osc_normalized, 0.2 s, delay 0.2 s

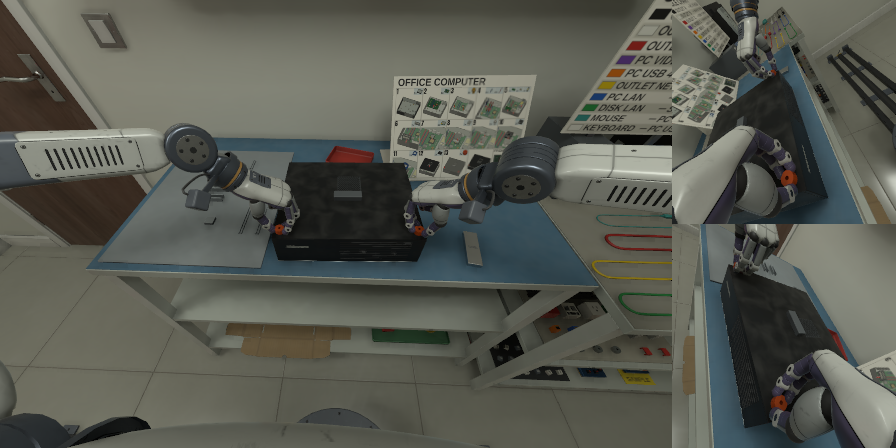R 490 -149 109, 0 0 -100, 66 75 0, 10, tips 15 32 124, 24 58 125, 5 58 125, -10 42 57, -22 42 51. L 472 154 107, -1 0 -100, -26 97 0, 11, tips 14 -33 124, 24 -59 125, 6 -58 125, -10 -42 57, -22 -41 52. Base. Head 4 48. Camera 129 6 510, 67 5 -74, 7 -100 0

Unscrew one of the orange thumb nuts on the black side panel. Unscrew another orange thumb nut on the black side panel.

[0.000, 0.000, 0.000, -0.004, 0.000, 0.371, 1.00, 0.000, 0.000, 0.000, 0.000, 0.000, 0.000, 0.000, 0.000, 0.000, 0.003, 0.009, -0.010, 0.000, 0.000, 0.000, -0.007, 0.000, 0.000, 0.013, 0.000, 0.366, 1.00, 0.000, 0.000, 0.000, 0.000, 0.000, 0.000, 0.000, 0.000, 0.000, 0.000, 0.000, 0.000, 0.000, 0.000, 0.000, 0.000, 0.000, 0.000, 0.000, 0.000]
